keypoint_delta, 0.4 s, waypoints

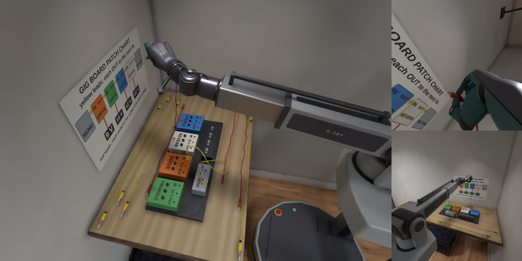R -176 420 790, -46 47 75, -41 -87 29, 0, tips 18 38 104, 19 58 103, 7 33 70, -7 28 64, -17 31 57. Base. Camera 902, -1 72 69, 100 1 0

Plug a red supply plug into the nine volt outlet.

R510495569515463528517461523t502514490i502490494m500500500r500500498l501500501 B500500500
